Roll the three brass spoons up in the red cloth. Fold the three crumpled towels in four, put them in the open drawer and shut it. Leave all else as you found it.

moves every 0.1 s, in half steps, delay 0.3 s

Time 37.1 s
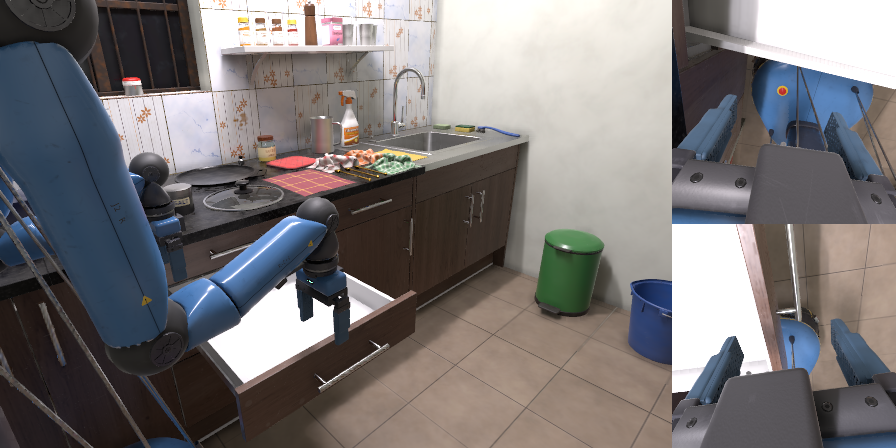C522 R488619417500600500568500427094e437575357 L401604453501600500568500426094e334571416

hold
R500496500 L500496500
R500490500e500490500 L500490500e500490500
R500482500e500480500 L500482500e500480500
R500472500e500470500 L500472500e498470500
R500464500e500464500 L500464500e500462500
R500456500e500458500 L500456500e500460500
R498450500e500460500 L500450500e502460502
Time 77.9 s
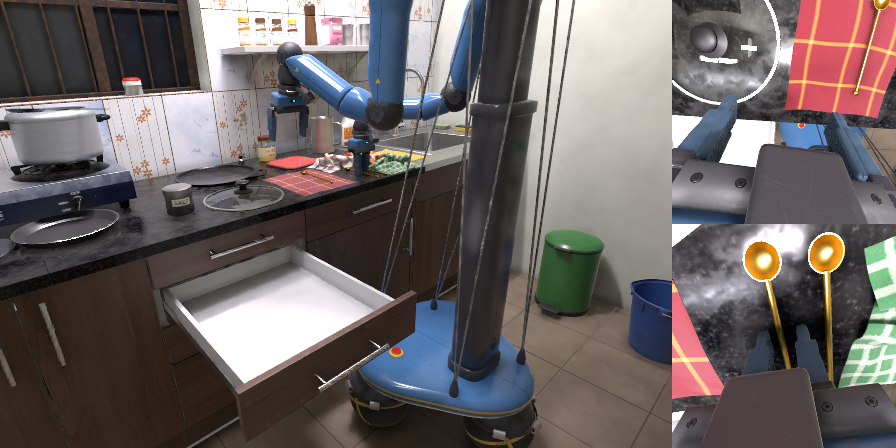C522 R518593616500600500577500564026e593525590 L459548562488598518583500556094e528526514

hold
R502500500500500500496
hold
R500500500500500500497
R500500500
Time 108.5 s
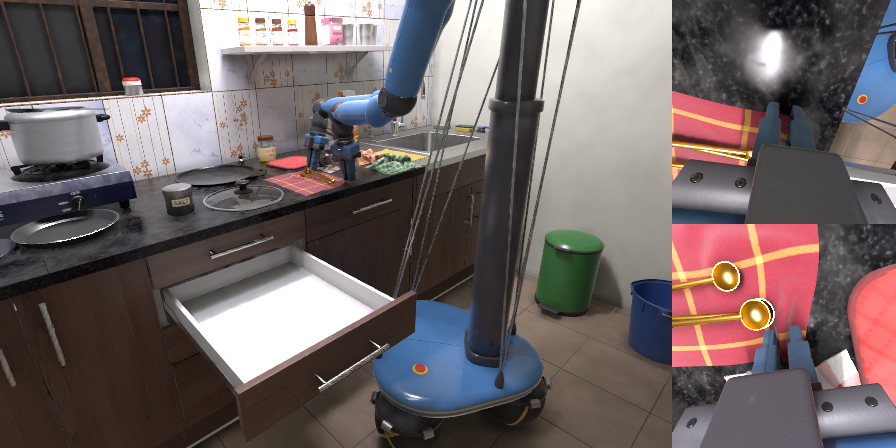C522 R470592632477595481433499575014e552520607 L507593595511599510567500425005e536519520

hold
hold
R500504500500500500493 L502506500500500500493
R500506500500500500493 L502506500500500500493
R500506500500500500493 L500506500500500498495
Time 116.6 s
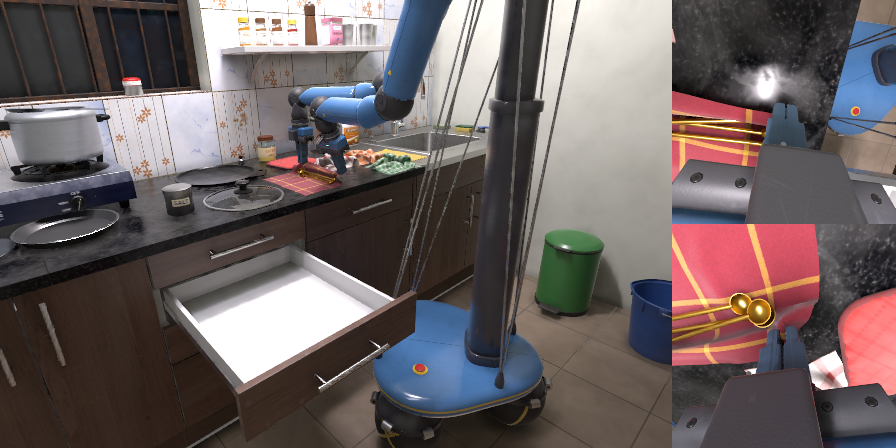C522 R463583626500600499435501576006e539515604 L501585590525594522566500425000e534520513

Re502522500 L502498500e502522498
Re502528500 Le502530498
Re500532500 L500498500e500532498
Re500536500 Le500536498
Re498538502 Le500538500
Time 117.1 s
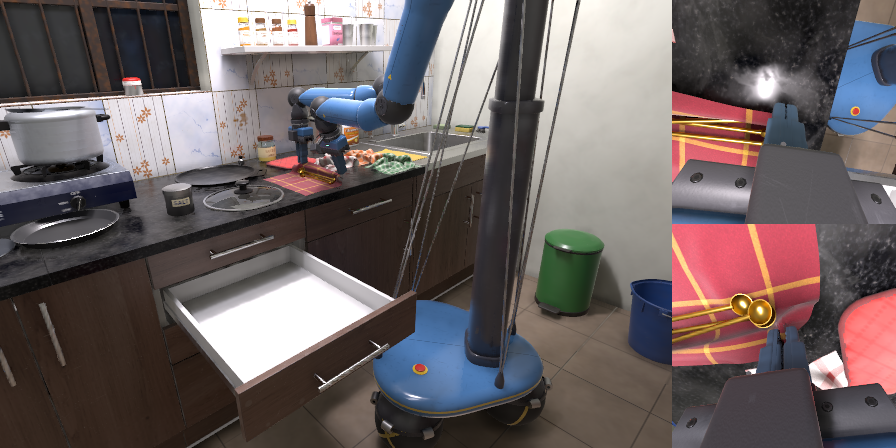C522 R463583625500600500435500576006e539518603 L501584590525594522566500425000e534523513

Re498536502 Le498536500
Re496532502 Le498534502
Re496528502 L500500500e498530502
R500500500e496524502 Le498524502
Re498516502
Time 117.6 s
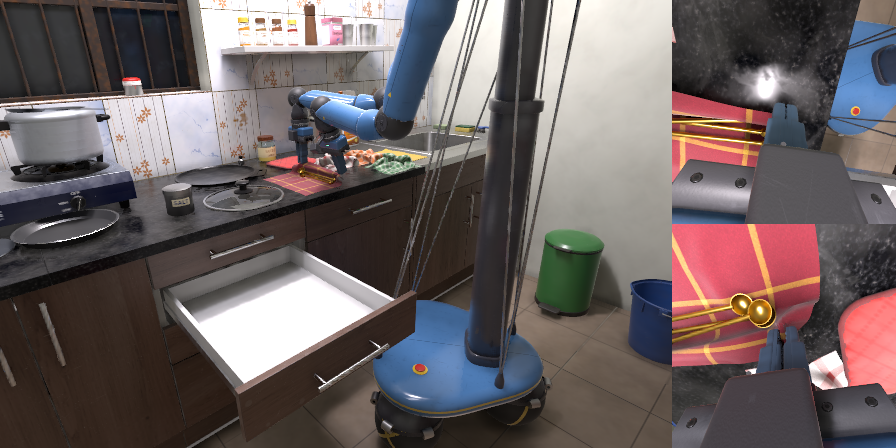C522 R463583625500600500435500576006e540530603 L501584590525594522566500425000e534534513

R500502500 L500500500
hold
R500500500
hold
hold
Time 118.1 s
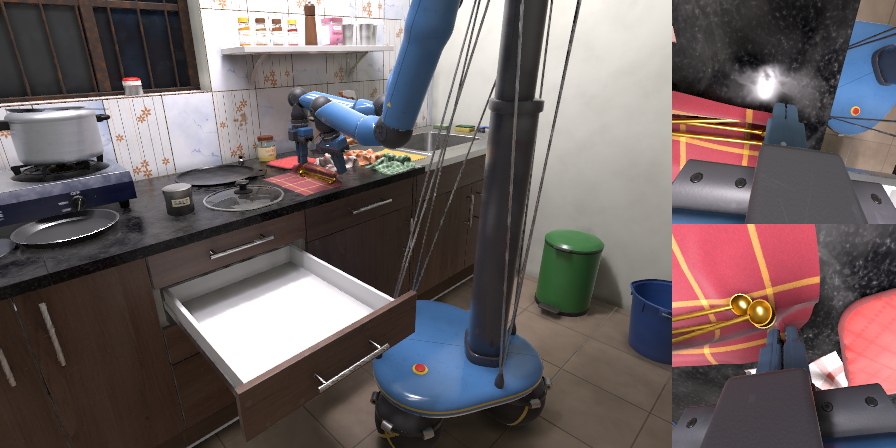C522 R463583625500600500435500576006e539533604 L500584590525594522566500425000e534538513

R498498498506500495500 L498498498504500496500
R498498496513500491500 L495498494507500491500
R496498496517500488500 L493498493509500489500
R495498494517500488500 L494496495509500489500
R495496494517500490500 L494496495509500491500
R498496496517500490500 L495496494509500491500
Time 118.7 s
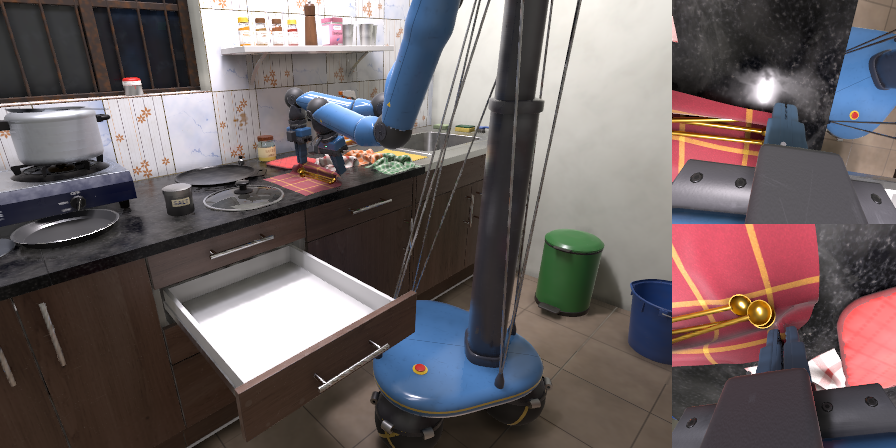C522 R463583625505600507435498576006e537532603 L500584589530592525566500425000e533538513

R498496496515500491500 L495496494509500489500
R496496496515500489500 L494496495509500489500
R495498494517502488500 L491500493509500489500
R495500494519502488500 L491502491511500487500
R494500495519502488500 L491502491511500487500
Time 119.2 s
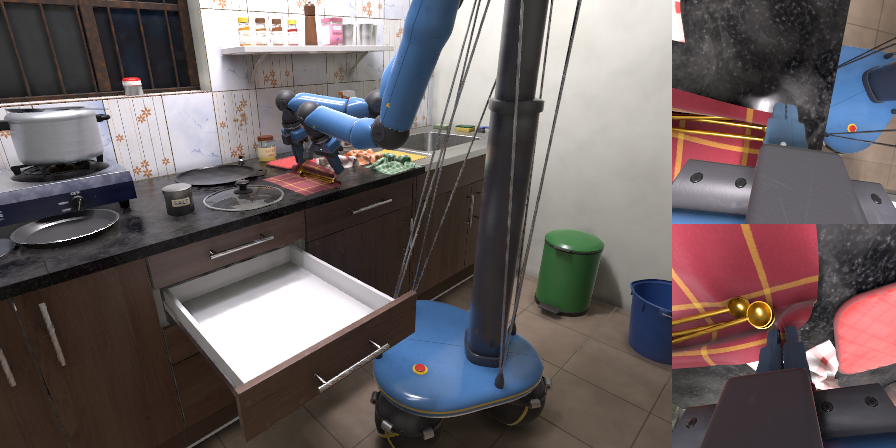C522 R461582624515596522434493575006e532530599 L498583588538586533566500425000e531538511

R494502495519502488500 L489502491511500487500
R495500494517502490500 L491502491511500487500
R495500494517502490500 L491502491511500489500
R494502495517502488500 L491504493511500489500
R493502493515502489500 L491504493509498489500
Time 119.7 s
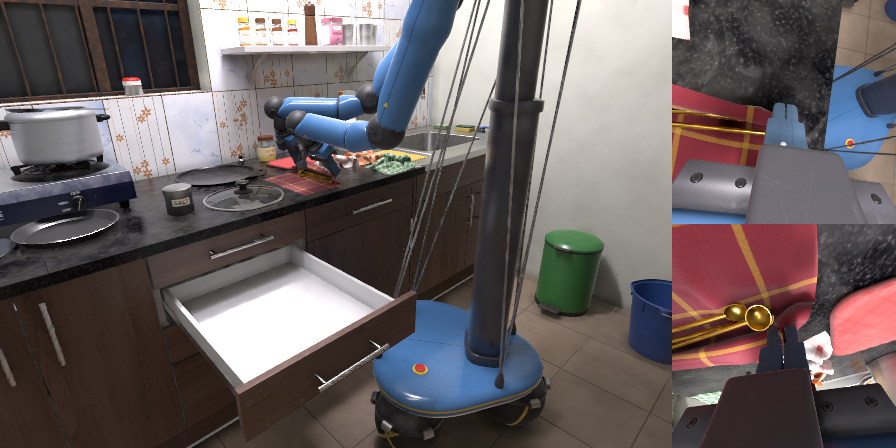C522 R460582622527589538435487575006e525525596 L495584585549577542566500425000e528538509

R493502493513504491500 L491506493507498491500
R494502495513504493500 L493506493507500491500
R492502495513502491500 L493504493507500491500
R495500494513502491500e439424487 L493504493507500491500
L495502494505500494500
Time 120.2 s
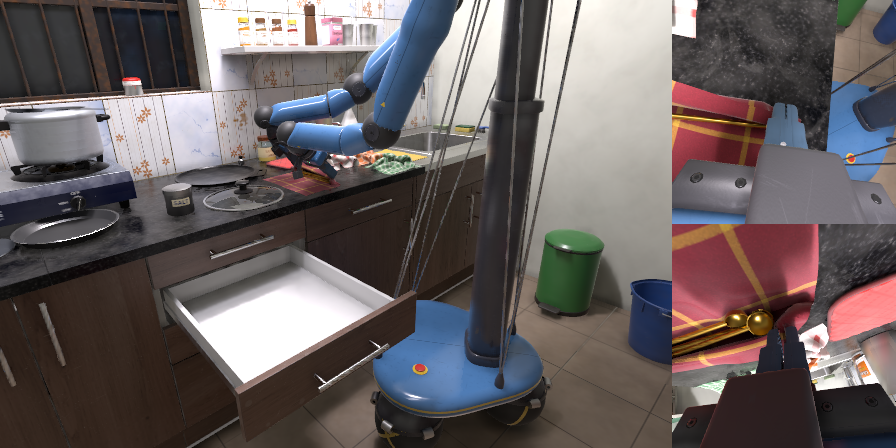C522 R458583621537578551435482574006e513514591 L493585583556567549566500425000e525537508

R502500498 L498500498
R504500500500500500500
hold
L502500500
hold
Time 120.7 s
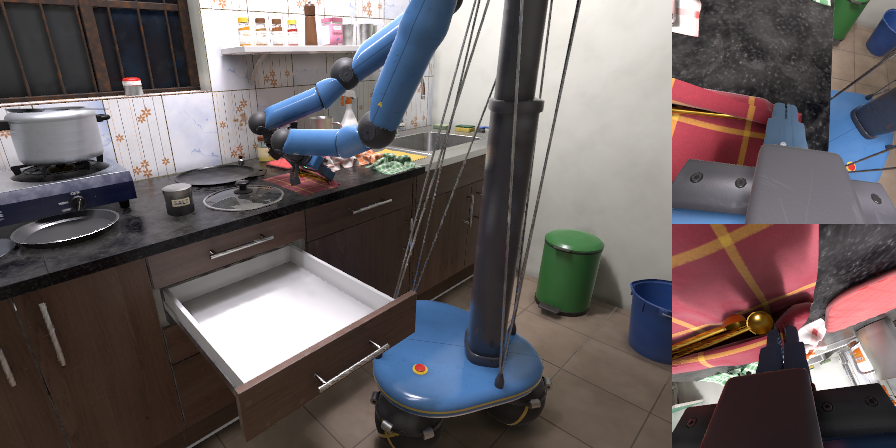C522 R457583620541573555435480574006e505505590 L491586582559562552566500425000e523536508

hold
hold
L502502500
hold
hold
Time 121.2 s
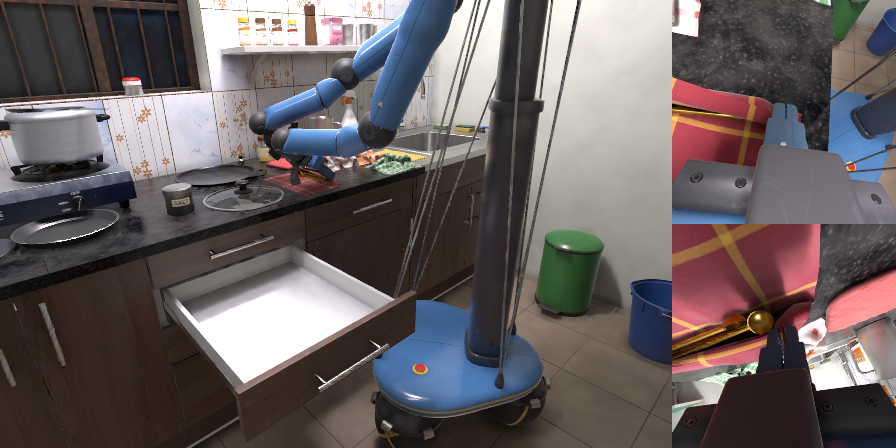C522 R458583620541573555435480574006e505505590 L491586582559562552566500425000e523536508

hold
hold
hold
hold
R495500494498500502500 L496498496498502502500
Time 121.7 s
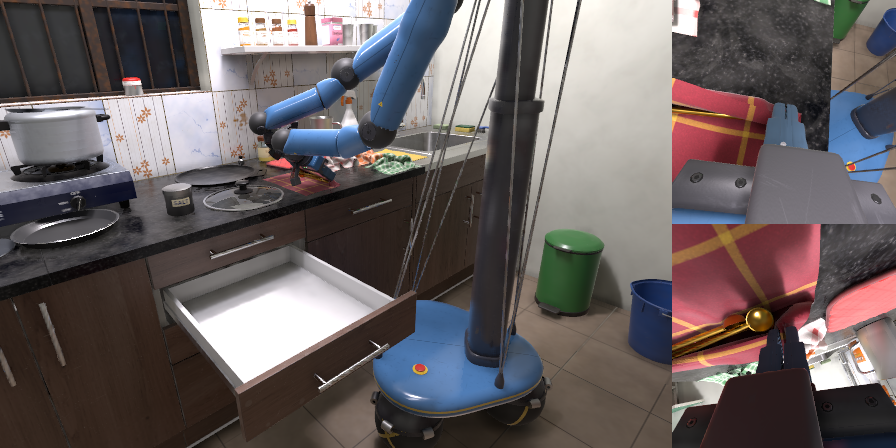C522 R458583620541573555435480574006e505505590 L492586582559562552566500425000e523536508

R491500489496500504500 L492500495496502504500
R489500487495498506500 L490500495497500506500
R491502489495498506500 L492500495497500506500
R495500494 L496500496
hold
hold
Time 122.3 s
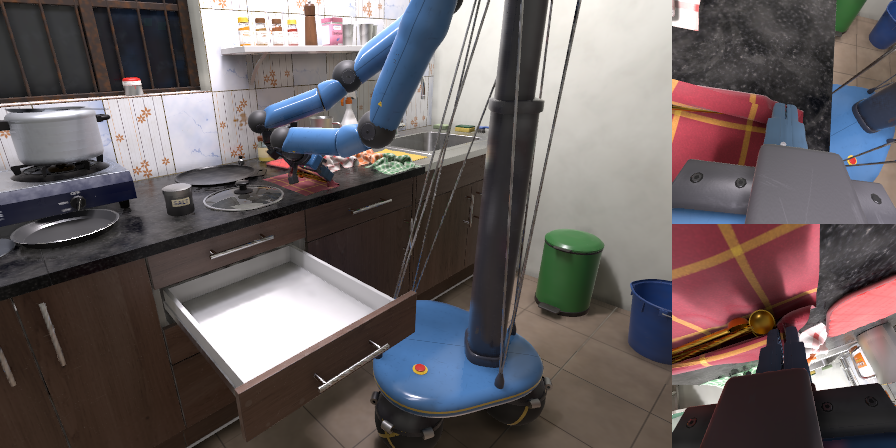C522 R456583617538576553435480574006e507507589 L490586581557565550566500425000e522536508

hold
R500500500
hold
L500498500
hold
hold
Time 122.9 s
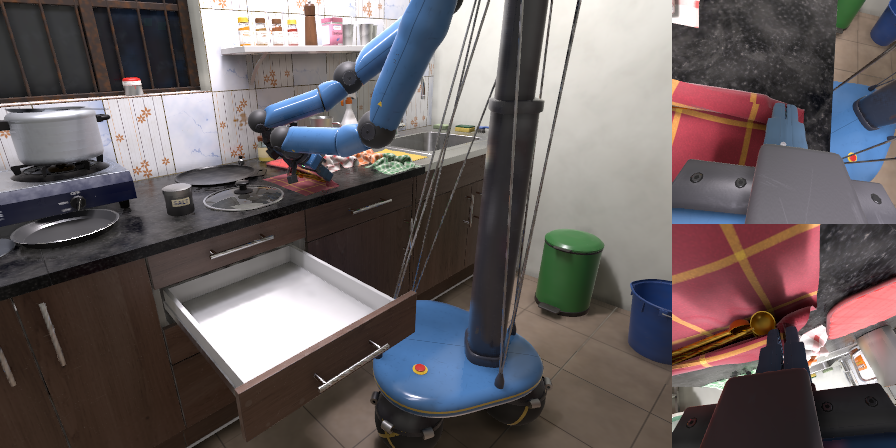C522 R455583617537577553436480574006e507508589 L489586581557566549565500424000e522536508

hold
R500500500500500500516 L500500500500500500522
hold
hold
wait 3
R498496498496500504500 L498494498496500504500
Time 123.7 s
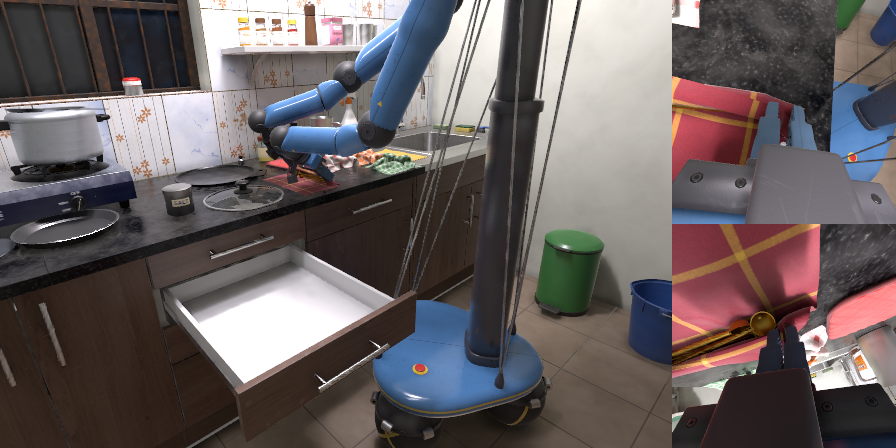C522 R455584617537577553436480574009e507507589 L489586581557566549565500424021e522536508

R496488496489498509500 L496486496491500511500
R497484494485496509500 L495482494485500513500
R497482494485496511500 L495480492485500515500
R495482494485496511500 L493480493485500515500
R494484495485496511500 L491480493485500515500
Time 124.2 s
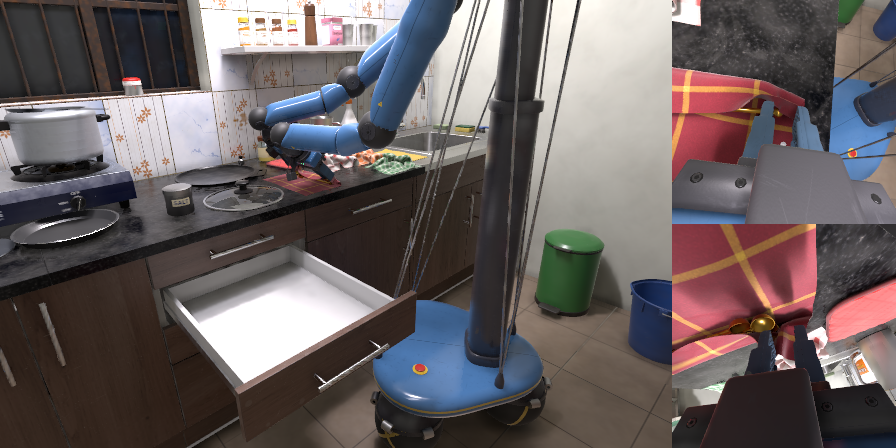C522 R454582616533581548436482574022e513515590 L488584580553571546566500424023e524537508

R494486497487498509500 L494484495489500513500
R498494498
hold
hold
hold
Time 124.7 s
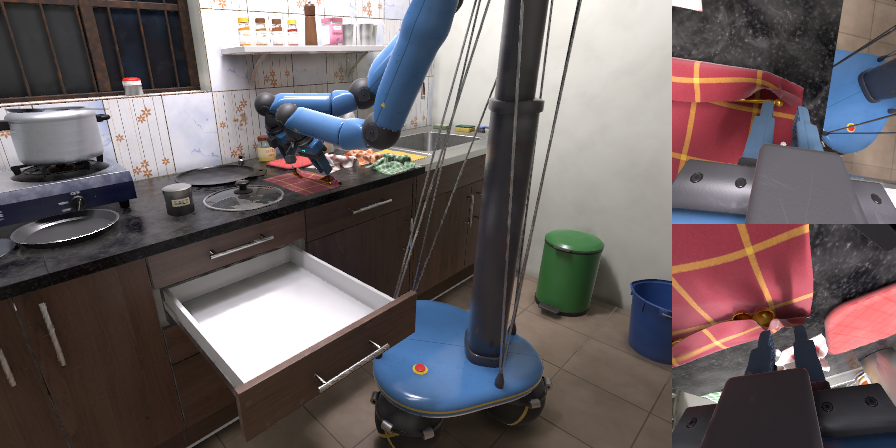C522 R453578615523590538435485575022e519521592 L487579578543583537566500425023e526537509

hold
hold
R508510501490500503503
R514522503482498506500
R516528505478498506500
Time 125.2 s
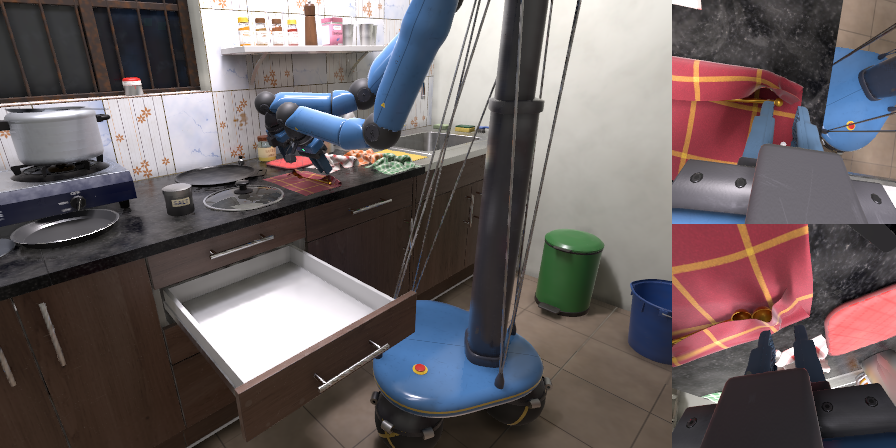C522 R453578615523589538435485575022e519521592 L487580578543582537566500425023e525537509

R514526503478498504500
R508522501484498503500
R502522500490500501500
R500520500492500501500
R500518502492500501500
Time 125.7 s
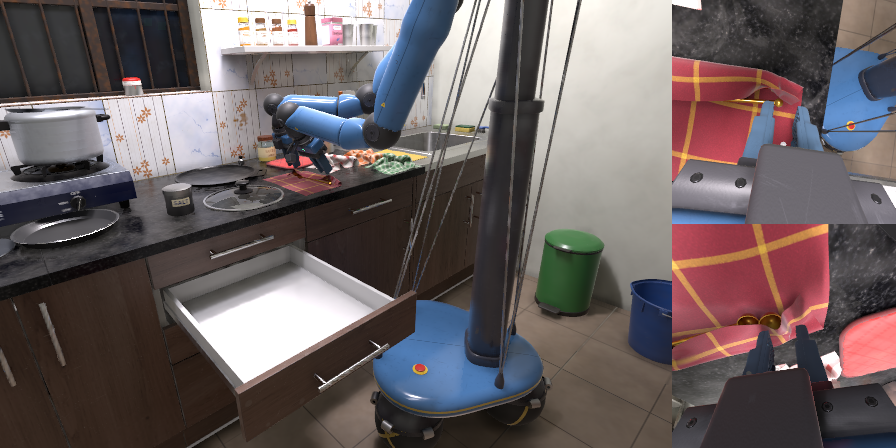C522 R456584616519595523434495575025e524525596 L487580578543583537566500425023e525537509

R502512500494500501500
hold
hold
R500498500
hold
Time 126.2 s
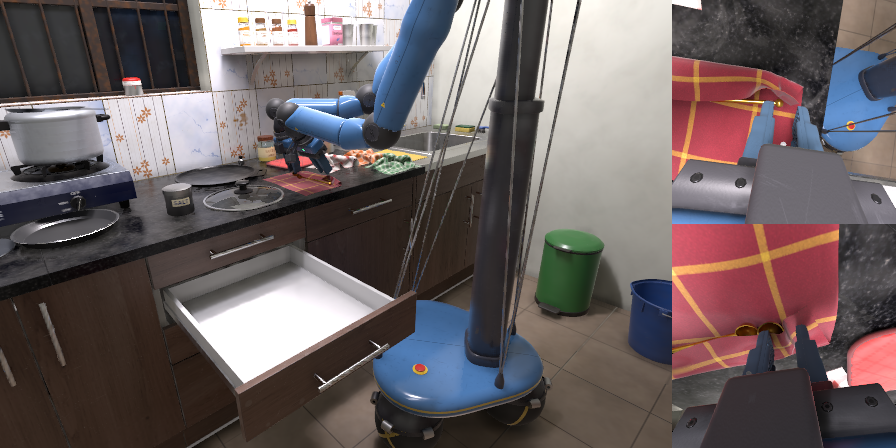C522 R456588616518597516434500575025e525525598 L487580578543582537566500425023e525537509

R500500500500500500474
hold
hold
hold
hold
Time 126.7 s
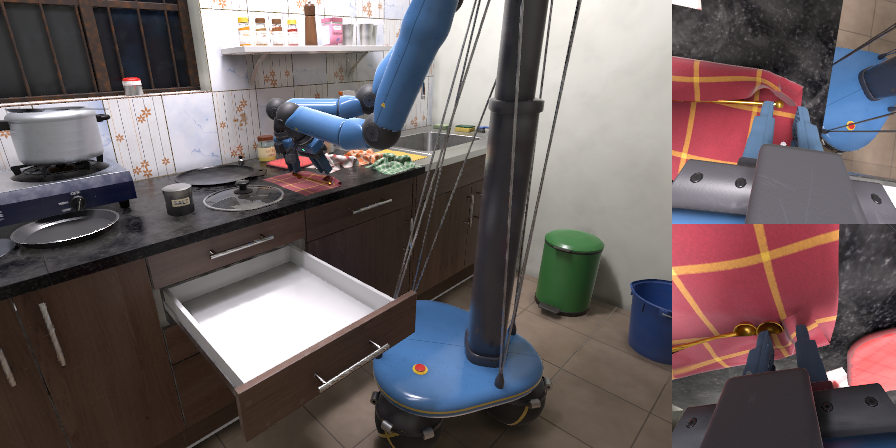C522 R456588616518597516434500575025e525525598 L487580578543582537566500425023e525537509

hold
hold
hold
hold
hold
